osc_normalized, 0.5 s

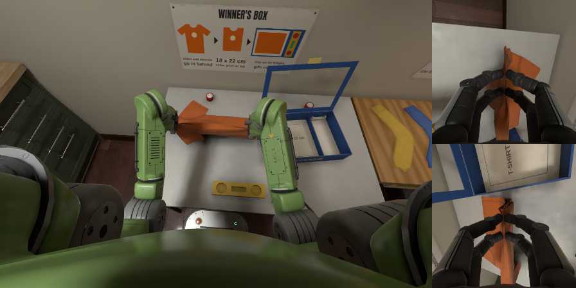R 485 -128 150, 36 0 -93, -93 1 -36, 0, tips 18 -8 145, 18 8 144, -18 8 144, -18 -8 144. L 488 221 149, 37 5 -93, 93 -2 37, 1, tips 19 9 145, 18 -7 145, -18 -8 145, -18 8 145. Base. Camera 94 5 784, 44 3 -90, 7 -100 0

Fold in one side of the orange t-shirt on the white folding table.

[-0.119, 0.007, -0.112, 0.004, -0.163, 0.006, 1.00, 0.000, 0.000, 0.000, 0.000, 0.000, 0.000, 0.000, 0.000, 0.000, 0.000, 0.000, 0.000, -0.125, -0.005, -0.106, 0.026, -0.155, -0.015, 1.00, 0.000, 0.000, 0.000, 0.000, 0.000, 0.000, 0.000, 0.000, 0.000, 0.000, 0.000, 0.000, 0.000, 0.000, 0.000]
